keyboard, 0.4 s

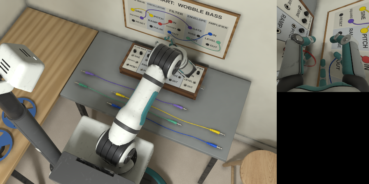R 91 1387 1023, -40 41 82, 77 -33 54, 74, tips 0 -45 147, 43 -14 147, 26 36 147, -26 37 147, -43 -14 147. Base. Camera 2347, -3 88 48, 100 3 0

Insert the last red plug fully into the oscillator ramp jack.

> a1 f1 w3 x1 thumb 0 2 0 index -2 0 0 ring 1 -2 0 little 2 0 0
